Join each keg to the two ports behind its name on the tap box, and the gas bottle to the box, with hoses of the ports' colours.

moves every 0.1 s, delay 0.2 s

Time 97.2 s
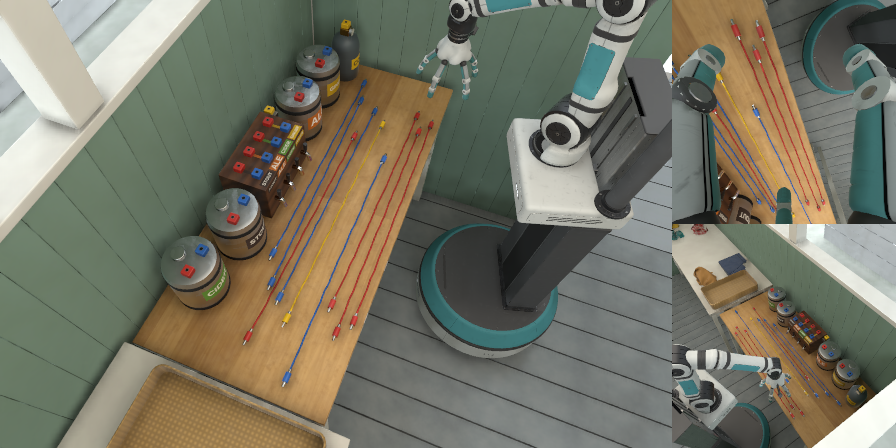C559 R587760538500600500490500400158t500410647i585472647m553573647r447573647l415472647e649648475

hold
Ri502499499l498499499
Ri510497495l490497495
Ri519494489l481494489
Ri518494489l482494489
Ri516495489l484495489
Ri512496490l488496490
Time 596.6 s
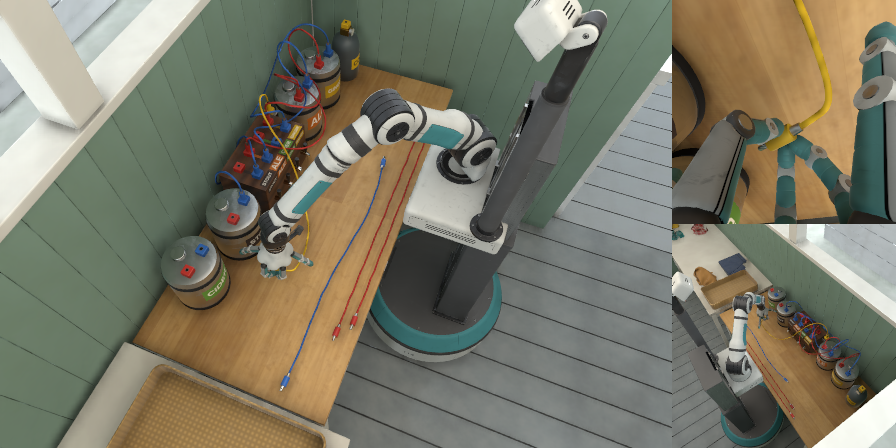C559 R453827409491600497488496401012t500486645i601468639m506512645r494512645l390464630e529700442

R486429493492518509500m487474479r513473478
R482437498489526508500
R481446503487532508500
R483455505485535507500
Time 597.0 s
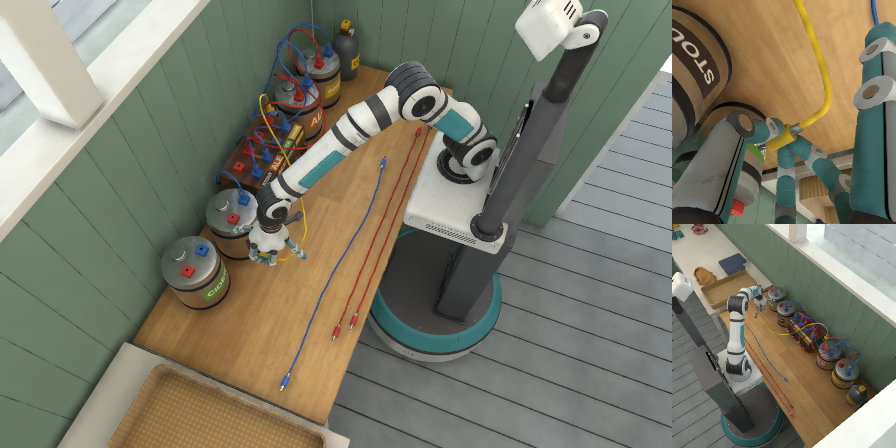C559 R448797406478597490471484406012t500486645i601468639m506512645r494512645l390464630e541687448

R486461505484535506500
R488466506483534505500
R489469507481534505500
R490472506480533505500
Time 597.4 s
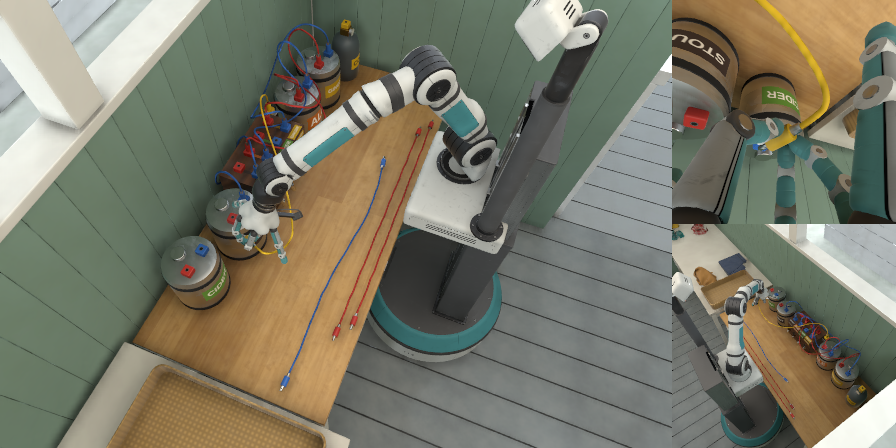C559 R440779407463591484432462437012t500486645i601468639m506512645r494512645l390464630e549680453

R492474506479532505500
R493475506477531504500
R493474506475530505500
R493470507474526509500
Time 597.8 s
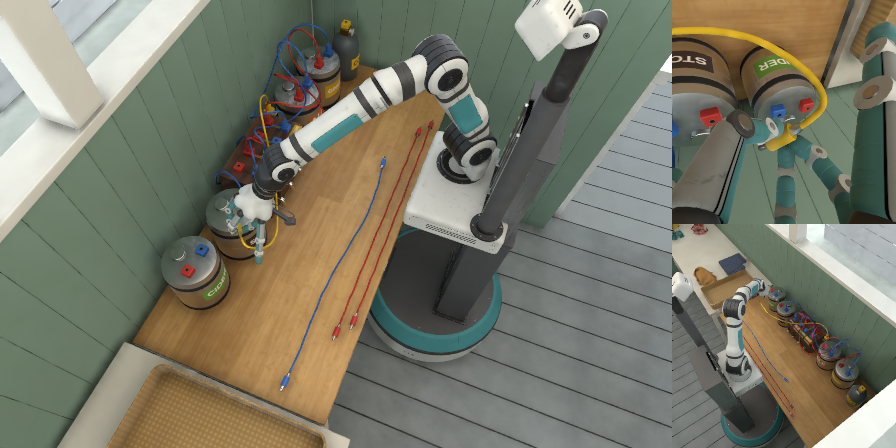C559 R435766410446581479417444496012t500486645i601468639m506512645r494512645l390464630e557675457

R493467509475521514500
R494469511480513519500
R497475511485507523500
R499482510489505520500
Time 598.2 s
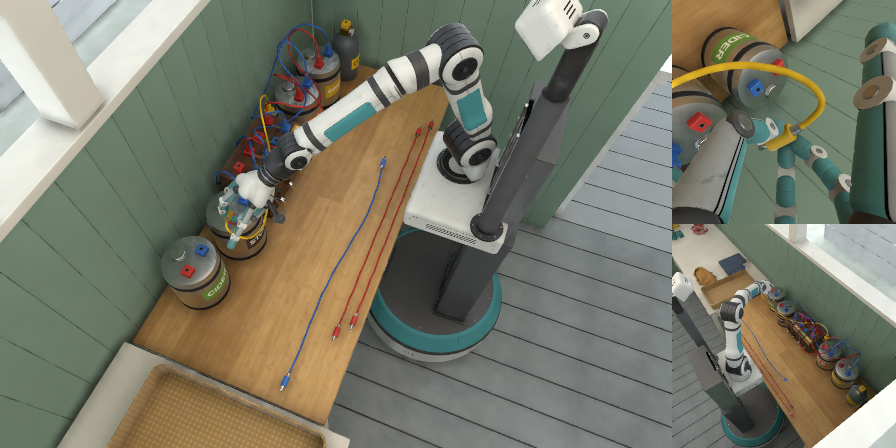C559 R431754413428564474431438538012t500486645i601468639m506512645r494512645l390464630e563672460

R500490508492506513500
R500496506494509507500
R501500504493511503500
R502500503491513502500
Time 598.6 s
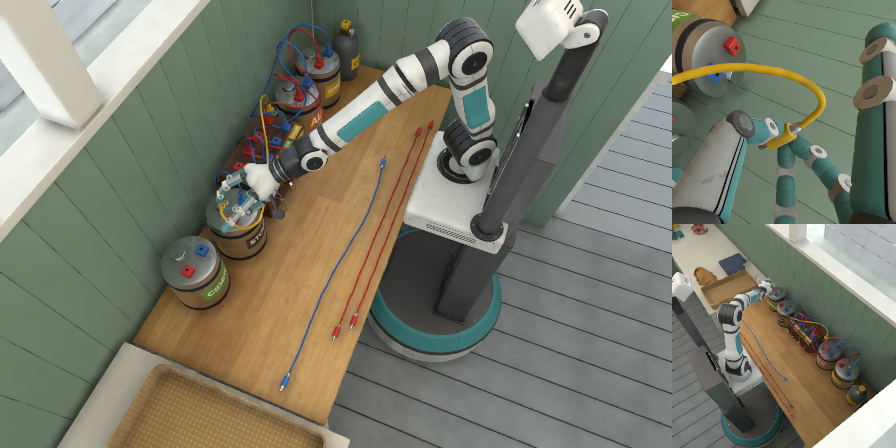C559 R430748416413541474452430553011t500486645i601468639m506512644r494512645l390464630e568671462

R503501503489515503500
R503503505484519504500
R503505506478523505500
R504508508474524506500
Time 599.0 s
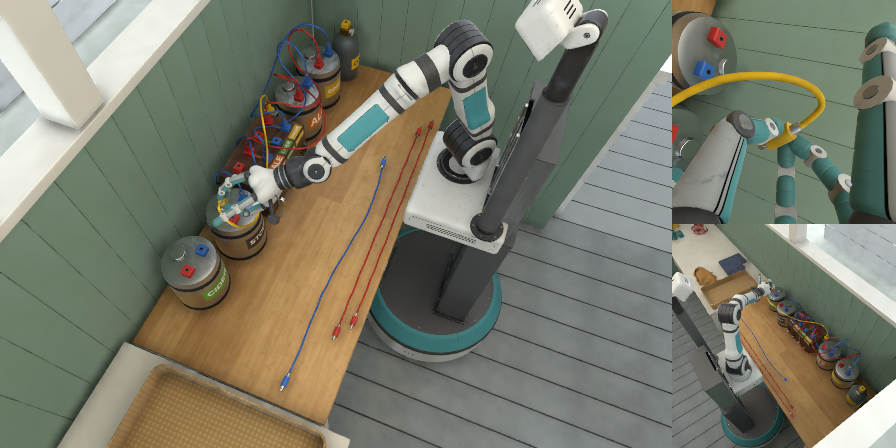C559 R430748418406533489471440575011t500486645i601468639m506512644r495512645l390464630e567671459

R505511510471523509500
R506518515470522512500
R508527520470520515500
R503537521476515515500
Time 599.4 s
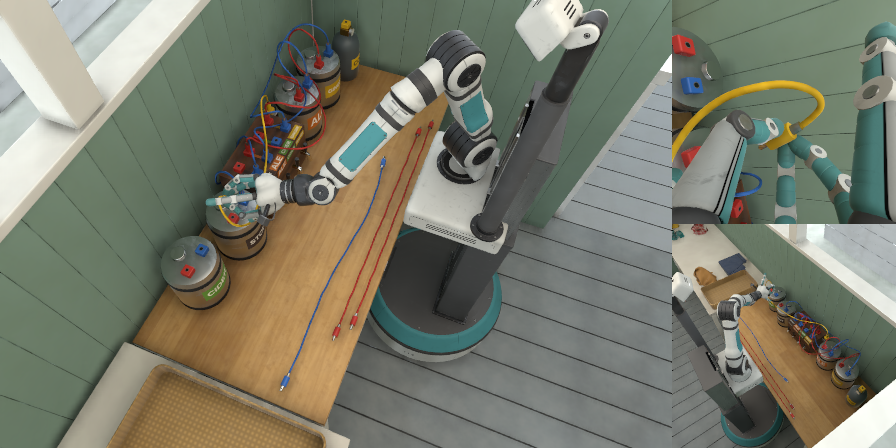C559 R431753423403521511506475597011t500486645i601468639m506512644r495512645l390464630e561674454

R494549518485509511500
R486552513493504507500
R483546509
R485534506
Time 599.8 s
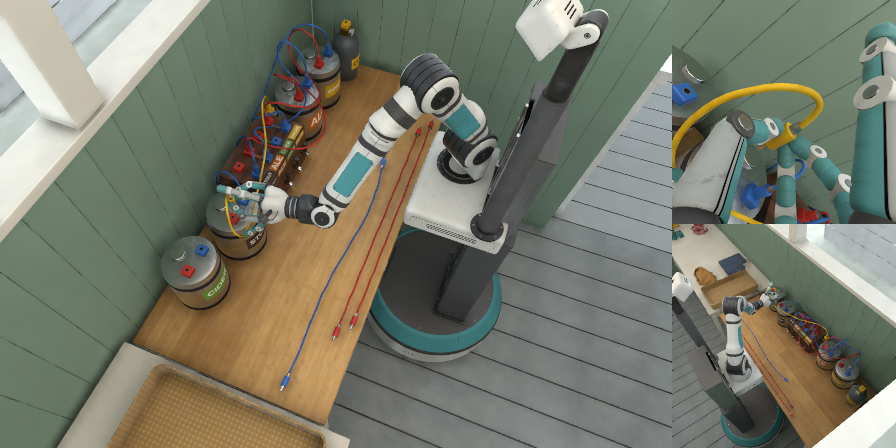C559 R429772431403509522522501597011t500486645i601468639m506512644r494512645l390464630e545685446

R489524504
R493515502
hold
hold
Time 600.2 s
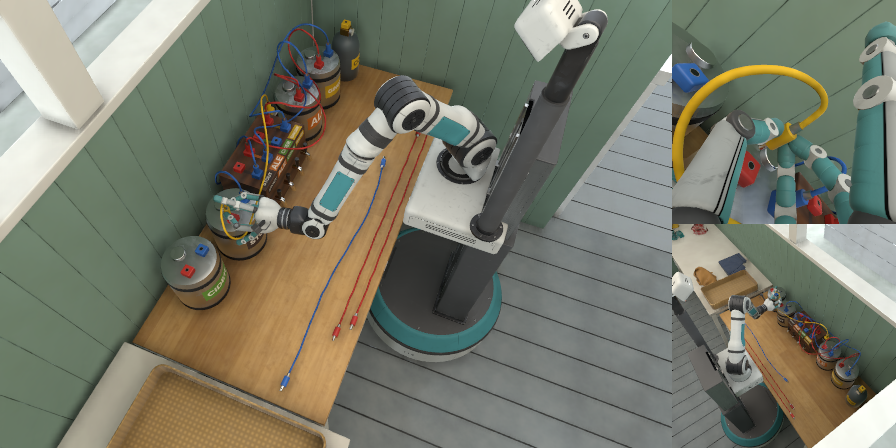C559 R424784433403508522523502597011t500486645i601468639m506512644r494512645l390464630e535694443

R502498501
hold
R502500502501502500500
R503502505502504501500
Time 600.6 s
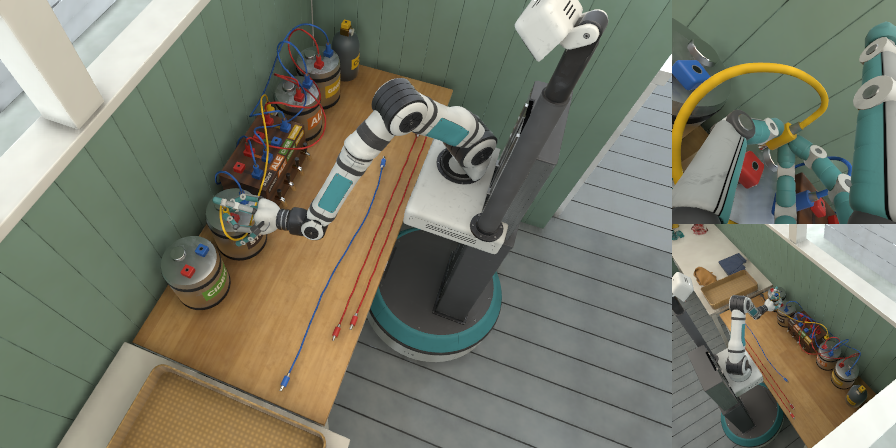C559 R423784433403508522522502597011t500486645i601468639m506512644r494512645l390464630e535694443

R505503508504506501500
R505505511505507501500
R504505509504506502500
R503506506l496504498
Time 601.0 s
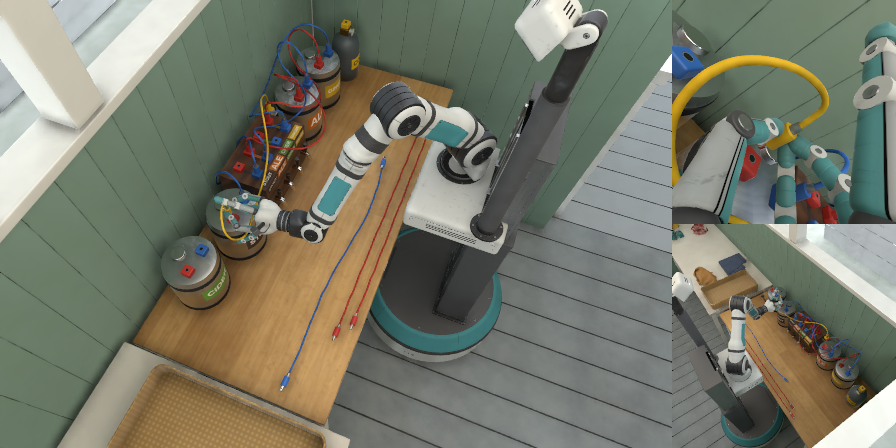C559 R424786435404506529529498596011t500486645i601468639m506512644r494512645l390463630e534695442

R501507504l493509497
R500507504l491510496
R501507503502501500500l491510496
R501506503l494511497
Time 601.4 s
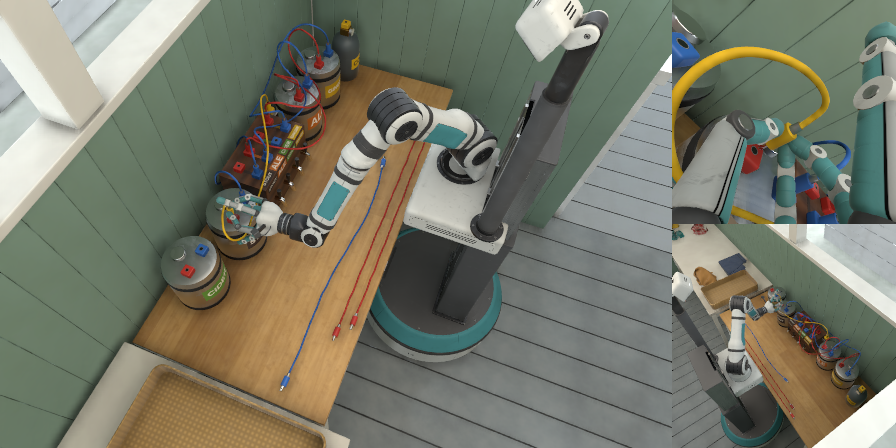C559 R425788436405505532532498595011t500486645i601468639m506512644r494512645l387461628e532698440

R501505502l501511502
R501504503
R501503504l508496505
Rl510492504
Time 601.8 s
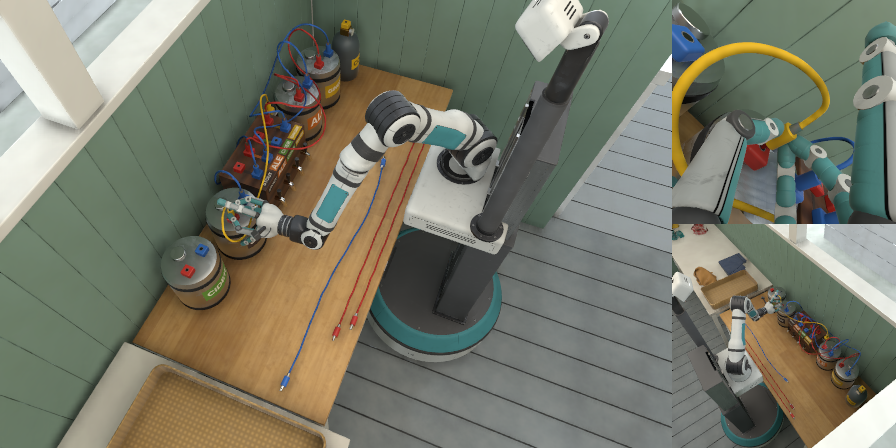C559 R425791436406506533533498594011t500486645i601468639m506512644r495512645l385467627e531699439

Rl511490504
Rl509492503
Rl502499501
Rl494507498
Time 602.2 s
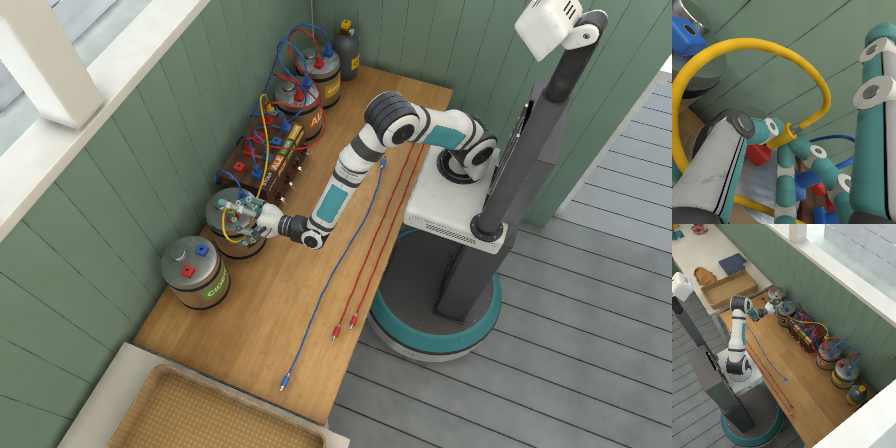C559 R425791437406506533533497594010t500486645i601468639m506512644r494511645l396456632e531700440

hold
R501500501l491510497
R501503501503500501500l490510496
R502506501505500501500l490510495
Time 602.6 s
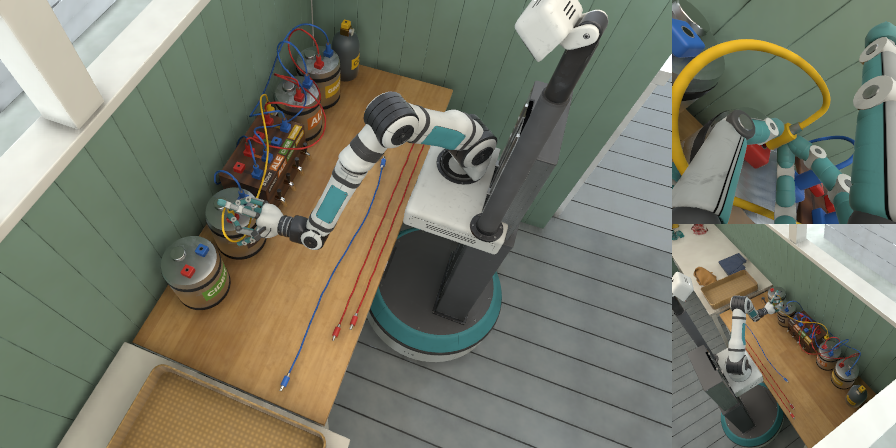C559 R425791436406505533533497594010t500486645i601468639m506512644r494511645l392459631e531700439

R502507502505500501500l492510496
R501505502505500501500l498512500
Rl502512504
hold
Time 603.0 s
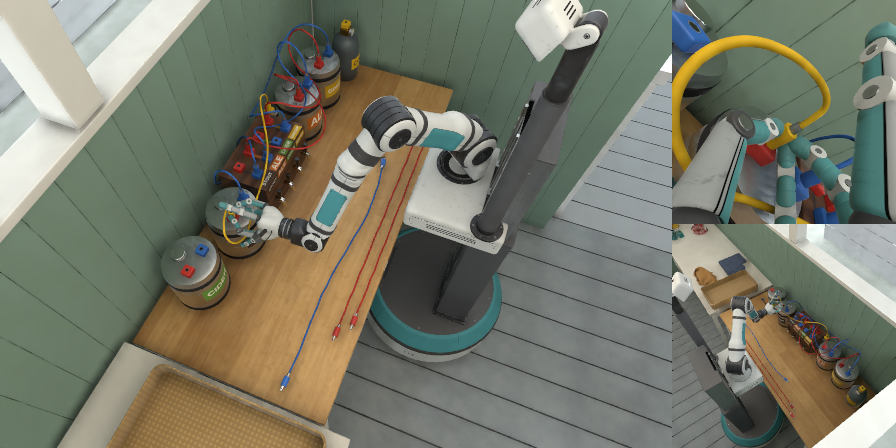C559 R425793436406502533533495594010t500486645i601468639m506512644r495512645l382464624e529702438

hold
hold
Rt500529476m488477482r510475481l507497504
Rt500499496m506508500r494508500l509492505
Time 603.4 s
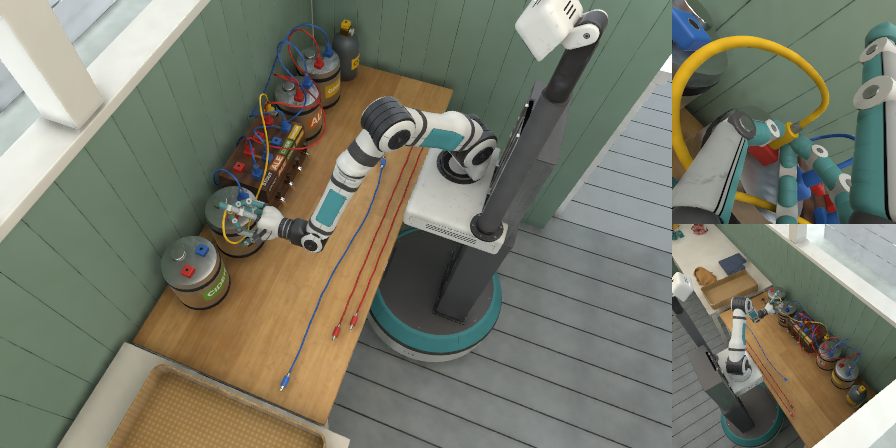C559 R425793437406502534533495594011t500489644i601468639m508513645r496514645l382467625e529703438

Rt500487497r493507500l510490504
Rt500487497m505508499r493507500l510490503
Rt500483504m506509500r493507499l504498502
Rt500494505m503505500r493507499l496505499
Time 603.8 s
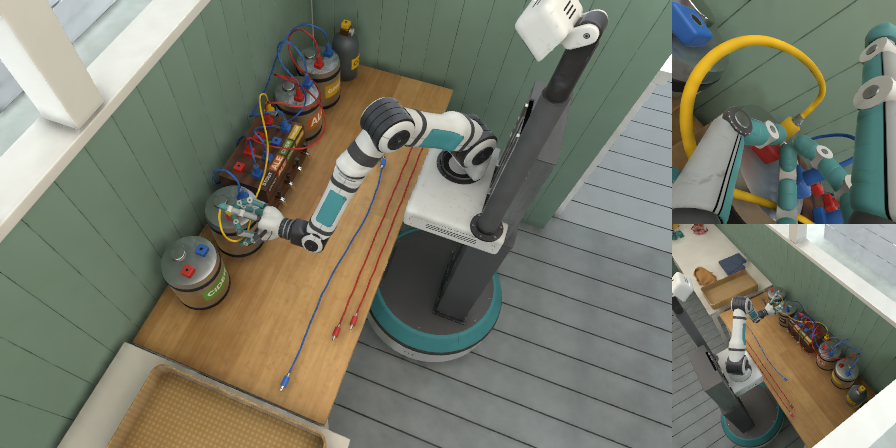C559 R425794437406502533533493594020t500485640i601468639m512517645r493518644l392459630e529703438

Rt500499505m501502501r493507499l493507498
Rr492509500l495506498
Rm499499500r490512502l496505498
Rr489513505l496507498
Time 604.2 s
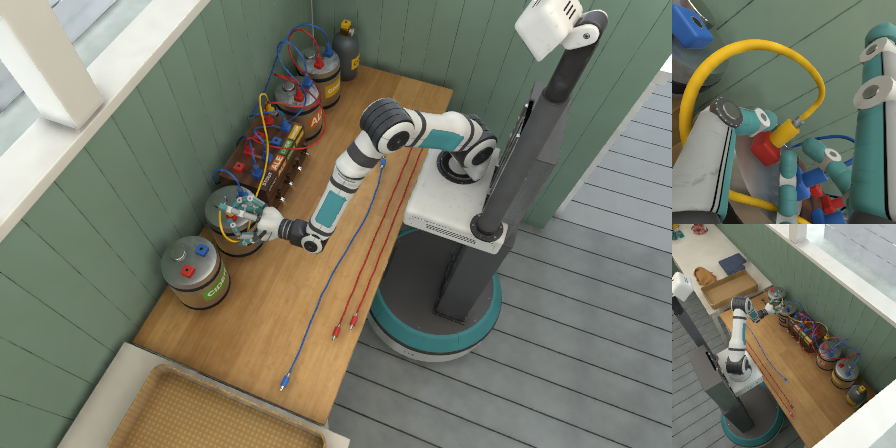C559 R425793436406501533533492594034t500477645i601468639m515523645r489523642l390461630e529703438

Rr496504504l494507497
Rr500498502l493507497
Rr502495500l494505496
Rl498503499
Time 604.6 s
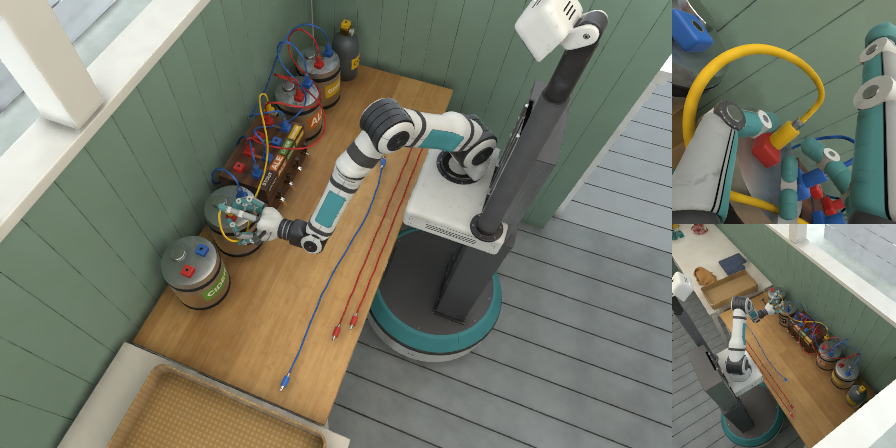C559 R425793436406501533533492594039t500478645i601468639m514522645r486530645l388465629e529703438

Rl504499503
Rl508496505
Rl509492504
R502499500500500500500l509491504
R501495500l508494503
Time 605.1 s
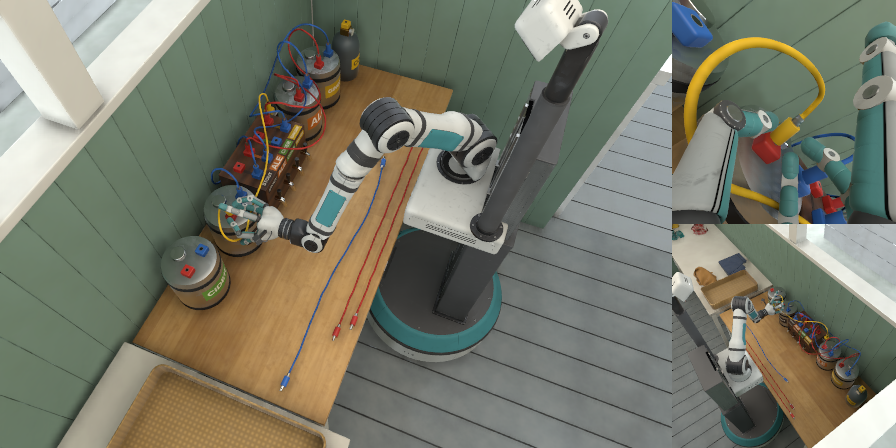C559 R425794437406501533533492594035t500478645i601468639m514522645r490526644l387464628e528703438

R500491501499500500500t500499500r497498501l500502500
R499491501495500496500t500498501m501500501r497497501l496506499
R499493501491499490500t500497502r497497502l494506498
R500494502487493486500l495503498
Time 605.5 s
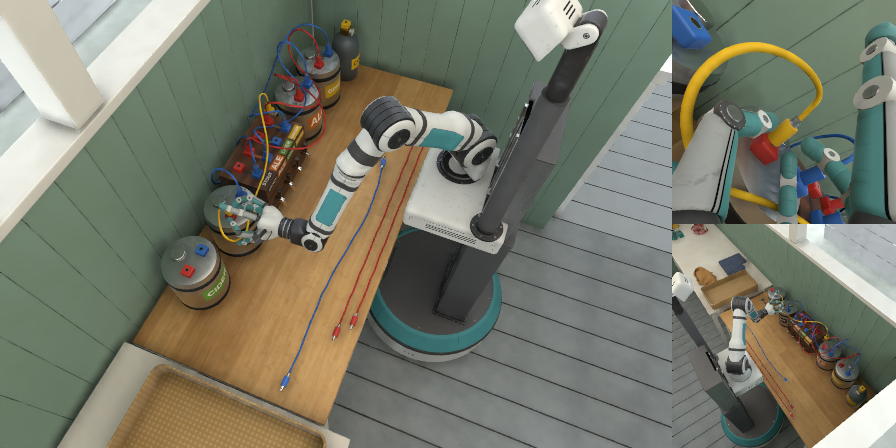C559 R425792437406502533533492594035t500478645i601468639m514522645r488525645l395458632e529702439

R501496503485486485500t500498501m500499501
R501496504489481485500m500499501
R501497504494479486500r500499500
R501498504498480487500
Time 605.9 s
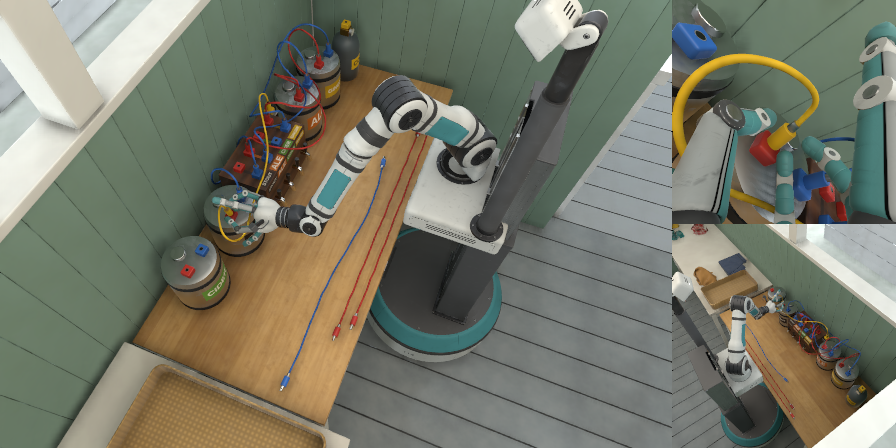C559 R424791437405526517519505598037t500474647i601468639m515522646r485522647l389463629e538689450

R501498503500482488500
R500498502501485486500
R500497502502488483500r499500500
R499497502504492479500
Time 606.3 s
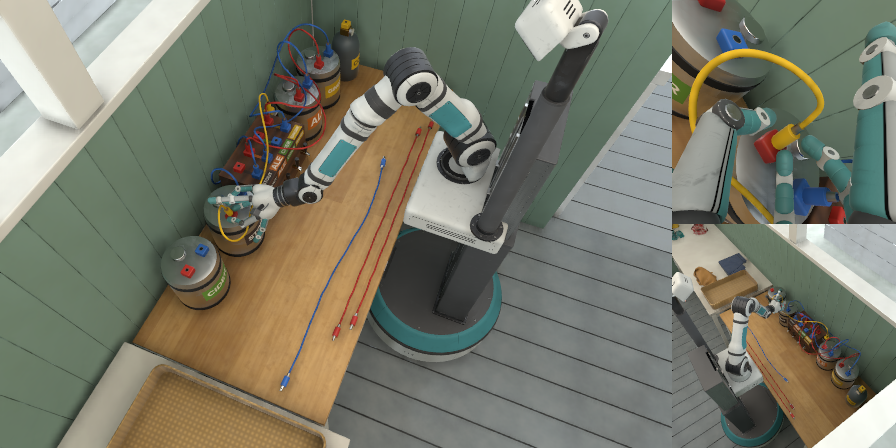C559 R424791437411544491493507600036t500474647i601468639m515521647r486521646l389464630e543683459

R499497501505497475500r498500501
R498497500506499473500r499500500
R498498499508497472500
R498499499509495472500
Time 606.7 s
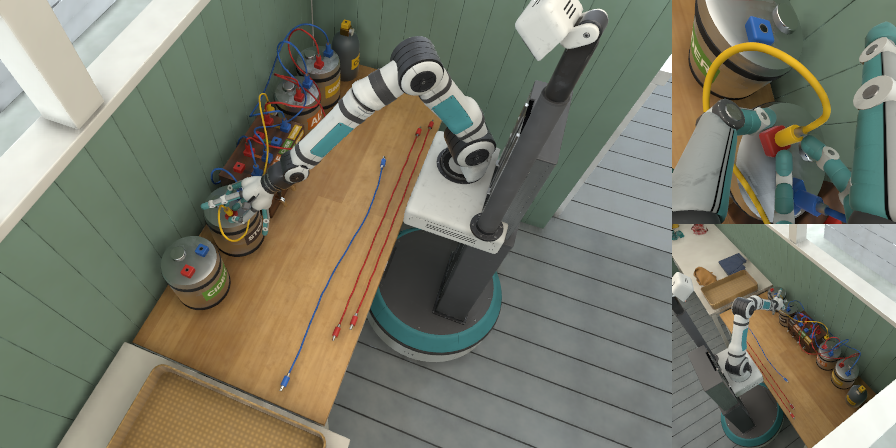C559 R424791437430571486486505599037t500474647i601468639m515521647r484521647l389464630e544682461

R498500499510492471500m501500500
R499500499509491472500
R499500500507494473500m501499499
R500500500505497478500m500498499
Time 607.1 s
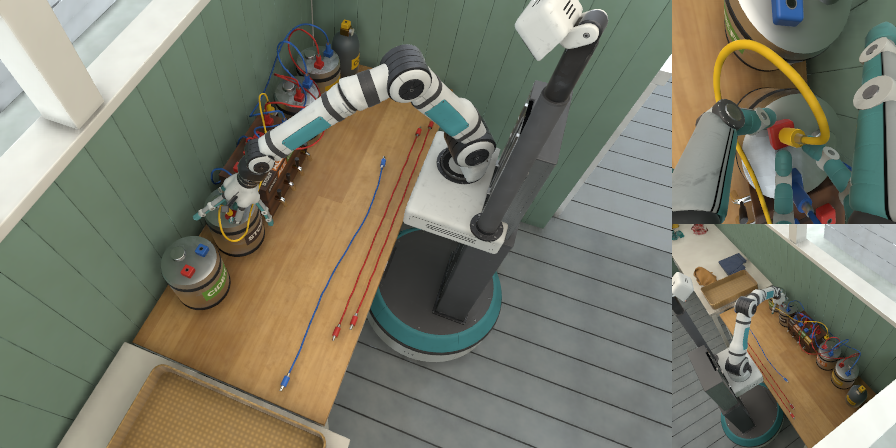C559 R423792437461592492479499598037t500474647i601468639m515522647r484521646l389464630e537687460

R501500500503499488500
Rm499498500
Rm498498500
Rm497499500
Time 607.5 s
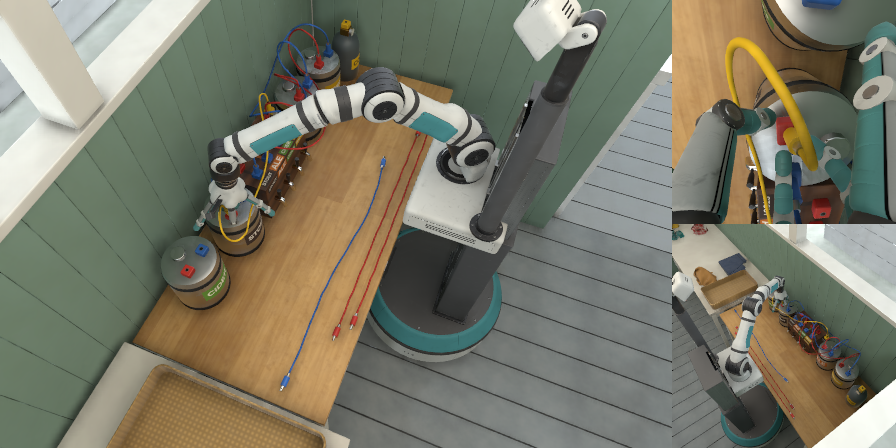C559 R423792437491600498473499596037t500474647i601468639m516521646r484521646l389464630e525699457

Rm497499500
Rm497500500
Rm499501500
R501499502m501501500
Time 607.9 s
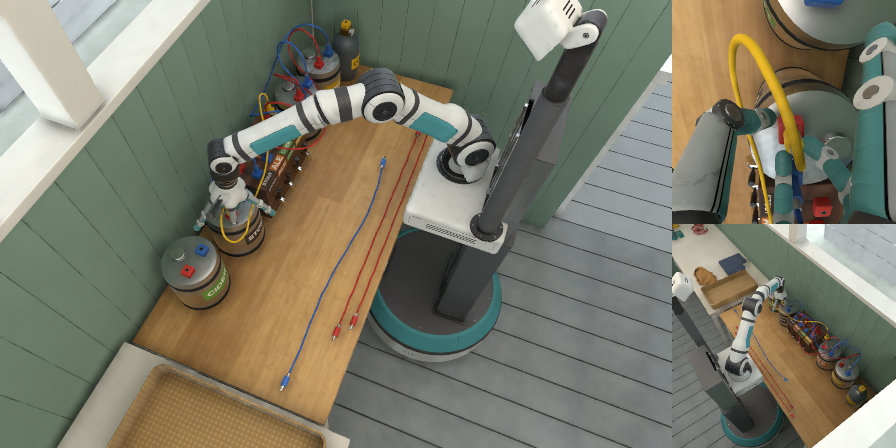C559 R423792437490600498473499596036t500474647i601468639m514521647r484521646l389464630e525699457

R499499504m503501500
R497499507
R496498507m501500500
R497498506
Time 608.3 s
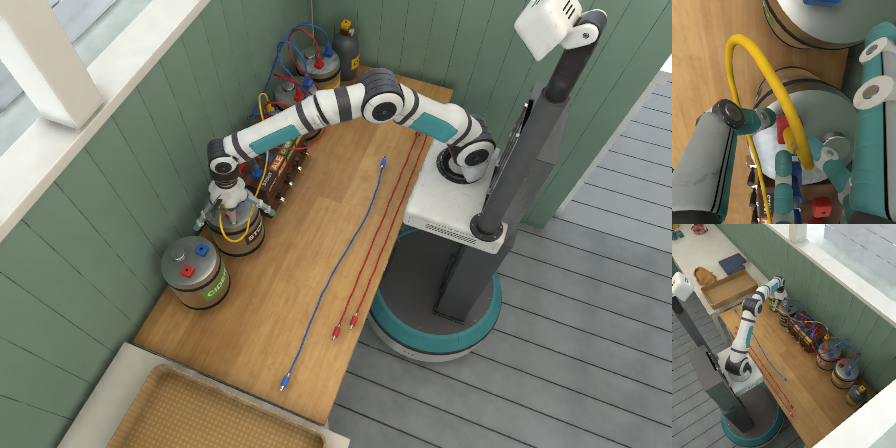C559 R423792438490600498473499596036t500474647i601468639m515522647r484521646l389464630e525700458

hold
hold
hold
R501499498t500503500i512496490m498497500r502498500l499500500
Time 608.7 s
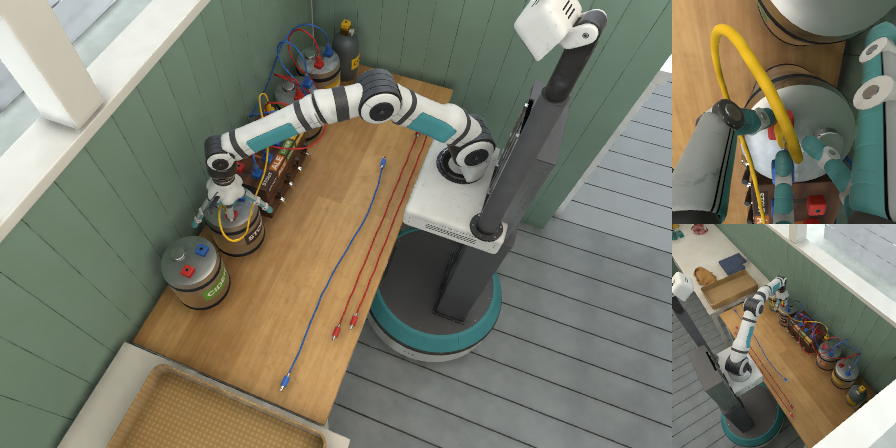C559 R421792440490600498473499596037t500474647i601468639m516522647r484521646l389464630e524701458

R500499497t500505500m497496500r503497500
R500499497t500505500m497496500r503497500l499500500
Rt500505500m497495500r503496500
Rt500505500m497495500r503496500
Rt500505500m496495500r503496500
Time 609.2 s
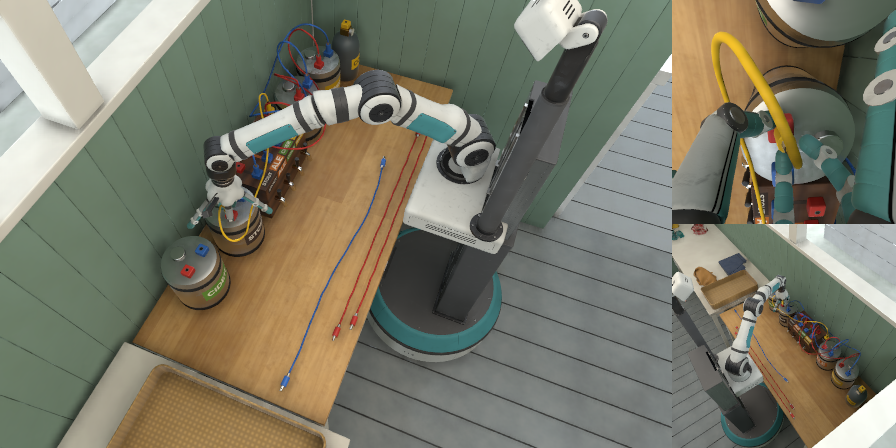C559 R421792439490600498473499596029t500479647i612464630m513518647r486519647l387463629e523701458

Rt500505500m496495500r503496500
R502498501t500505500m496495500r503496500
R503498501t500505500m496495499r503496500
R504499502t500502499m498498498r501499499
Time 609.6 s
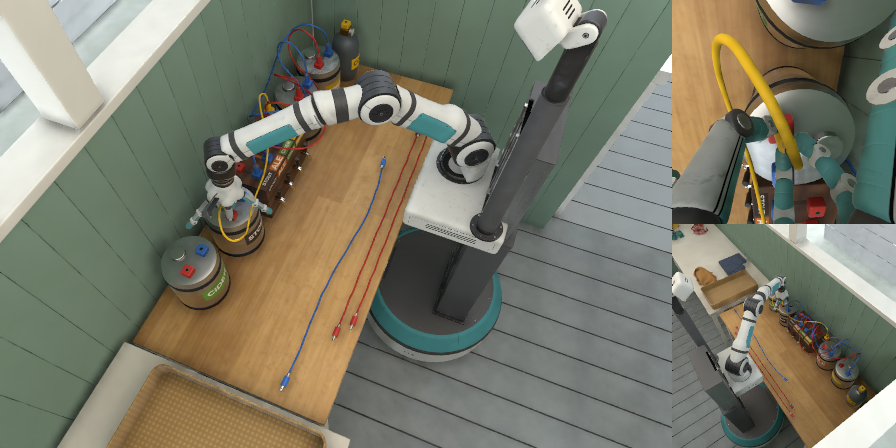C559 R421792439490600498473499596018t500484647i613464629m510514647r489515647l387463629e524701458

R504499502t500505496i499500501m496496496r502497497l502500501
R504499502t500507496i495501504m496495496r503496497l505502504
Rt500507496i493502506l506502505
Rr503496498l506502505
